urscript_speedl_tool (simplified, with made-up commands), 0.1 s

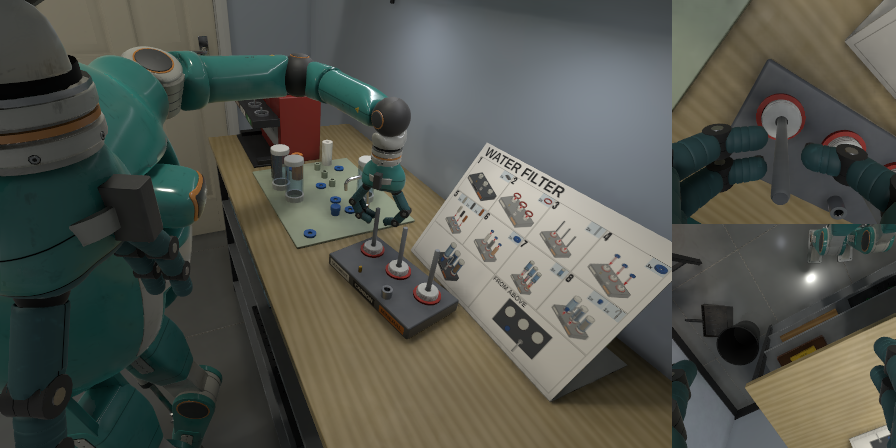R -132 221 163, 0 100 0, 4 0 100, 126, tips 0 -75 146, 12 74 147, -12 74 147. L 114 462 699, 0 100 -1, 89 0 -45, 22, tips 0 20 130, 12 -18 131, -12 -19 131. Base. Camera 571, 3 56 83, 100 -5 0

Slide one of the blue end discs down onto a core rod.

right: speedl(in_tool([0.000, 0.000, 0.000, 0.00, 0.00, 0.00]), a=5)
right: rq_move(0)
right: set_thumb([0.000, 0.000, 0.000])
right: set_index([0.000, 0.000, 0.000])
right: set_middle([0.000, 0.000, 0.000])
left: speedl(in_tool([-0.001, 0.000, -0.080, 0.00, 0.00, 0.00]), a=5)
left: rq_move(212)
left: set_thumb([0.000, 0.000, 0.000])
left: set_index([0.000, 0.000, 0.000])
left: set_middle([0.000, 0.000, 0.000])
set_base([0.000, 0.000, 0.00])
